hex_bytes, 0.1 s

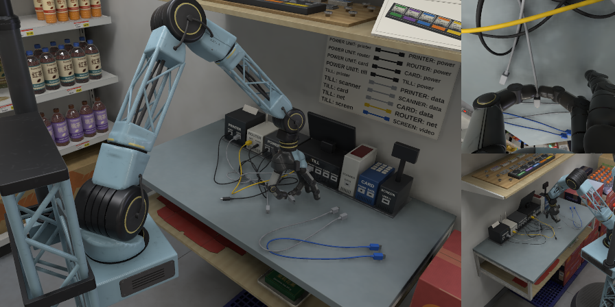R 216 808 1142, 7 98 -16, 93 -1 36, 1, tips 0 -15 158, 30 96 175, 0 9 160, -30 95 177. Base. Camera 851, 1 49 87, 100 -2 0

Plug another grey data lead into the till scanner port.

7F48137A77E88197CBFF0800800800800800800800800800800800800800800800
